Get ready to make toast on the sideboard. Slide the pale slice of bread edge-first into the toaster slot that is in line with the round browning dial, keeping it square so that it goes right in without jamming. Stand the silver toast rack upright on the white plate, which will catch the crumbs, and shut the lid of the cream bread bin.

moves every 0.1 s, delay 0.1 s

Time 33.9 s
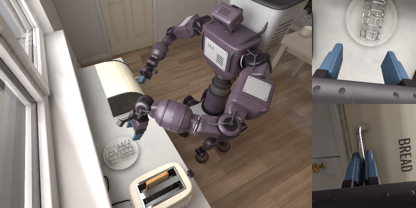C549 R467725495452541422457412480008e533685604 L470685363464591482456500590070e570653349

R506506502
hold
L500500501
hold
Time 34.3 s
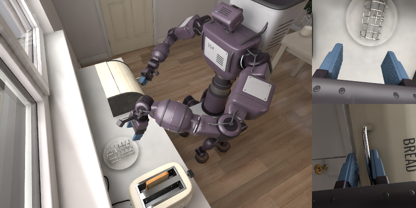C549 R468727496453538421459411481024e536688604 L471686363464591482456500590070e570653349

hold
hold
R507492512500500500519
R515484524500500500536
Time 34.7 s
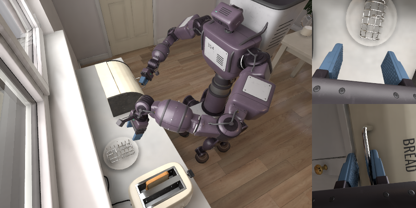C549 R469727496453538420459411481024e535687604 L471685363463591482456500590070e570653349

R518478528
R516476525
R515475523
R514476521
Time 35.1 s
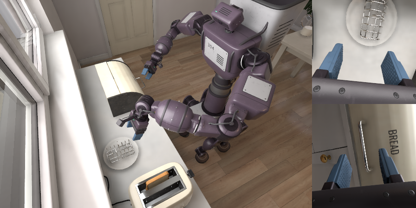C549 R476717508453538420459411481058e542677614 L471685363463591482456500590070e570653349

R509484513
hold
hold
hold
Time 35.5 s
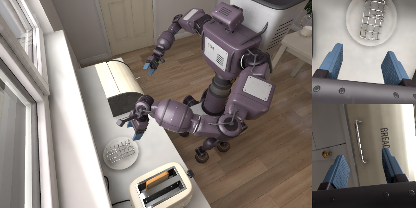C549 R479712512453538420459411481060e546668619 L471686363463591482456500590070e570653349

hold
hold
hold
R500500500
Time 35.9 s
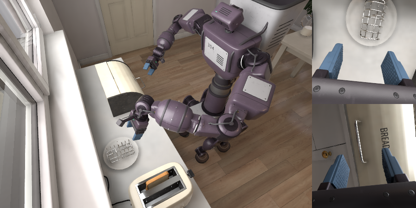C549 R479712512453538420459411481060e546668619 L471685363463591482456500590070e570653349

hold
hold
hold
hold
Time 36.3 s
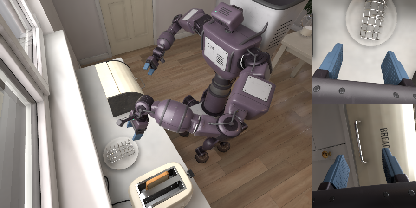C549 R479712512453538420459411481060e546668619 L471685363463591482456500590070e570653349

hold
hold
hold
hold
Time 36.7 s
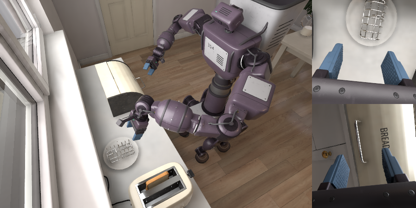C549 R479712512453538420459411481060e546668619 L471685363463591482456500590070e570653349

done
